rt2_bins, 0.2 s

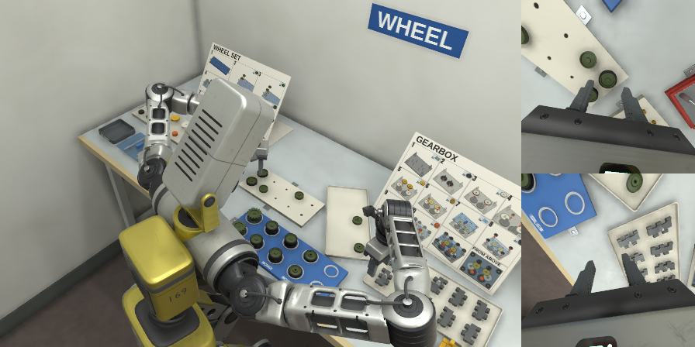R 416 -265 121, 0 0 -100, 100 5 0, 48. L 392 280 73, 0 0 -100, -72 70 0, 51. Base. Camera -215 -588 1045, 44 59 -68, 80 -59 0

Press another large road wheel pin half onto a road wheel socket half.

0 128 128 128 128 128 128 143 129 129 122 128 128 128 138 128 128 128
